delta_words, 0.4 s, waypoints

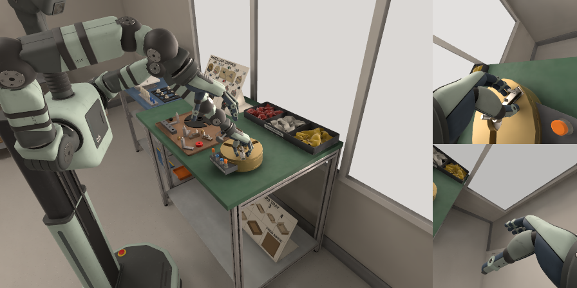R -28 304 600, 0 100 0, 100 0 6, 81, tips 13 -10 103, 18 89 104, 3 89 105, -11 90 102. L 63 676 956, 0 100 -1, -100 0 -2, 29, tips 13 -17 104, 19 -59 105, 5 -58 105, -8 -35 48. Base. Camera 762, -4 54 84, 100 7 0

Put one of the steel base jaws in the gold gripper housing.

R right 0 tipaway 0 L up 4 close 8t500497500i501500500m500498500r500501508 B500500500
